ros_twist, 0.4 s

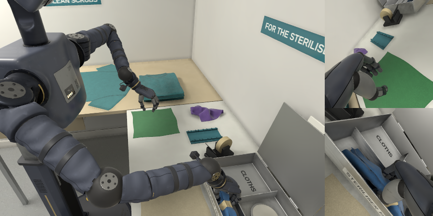R 677 -174 880, -5 -13 -99, 86 49 -11, 10, tips 14 35 124, 21 61 125, 5 58 124, -12 61 120, -27 63 109. L 355 278 968, 5 -1 -100, -99 12 -6, 34, tips 15 -22 125, 21 -71 126, 4 -71 126, -13 -72 122, -28 -73 110. Base. Camera 496 -663 1611, -6 83 -56, 100 6 -1

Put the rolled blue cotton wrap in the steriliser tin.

right_twist: {linear: {x: 0.002, y: 0.000, z: 0.016}, angular: {x: 0.00, y: 0.00, z: 0.00}}
right_gripper: {position: 0.039}
right_thumb: {thumb_x: 0.003, thumb_y: -0.020, thumb_z: -0.002}
right_index: {index_x: 0.000, index_y: 0.016, index_z: 0.000}
right_middle: {middle_x: -0.003, middle_y: 0.024, middle_z: -0.002}
right_ring: {ring_x: -0.003, ring_y: 0.018, ring_z: 0.000}
right_little: {little_x: 0.000, little_y: 0.012, little_z: 0.000}
left_twist: {linear: {x: 0.000, y: 0.000, z: 0.000}, angular: {x: 0.00, y: 0.00, z: 0.00}}
left_gripper: {position: 0.035}
left_thumb: {thumb_x: 0.000, thumb_y: 0.000, thumb_z: 0.000}
left_index: {index_x: 0.000, index_y: 0.000, index_z: 0.000}
left_middle: {middle_x: 0.000, middle_y: 0.000, middle_z: 0.000}
left_ring: {ring_x: 0.000, ring_y: 0.000, ring_z: 0.000}
left_little: {little_x: 0.000, little_y: 0.000, little_z: 0.000}
cmd_vel: {linear: {x: 0.000, y: 0.000}, angular: {z: 0.000}}
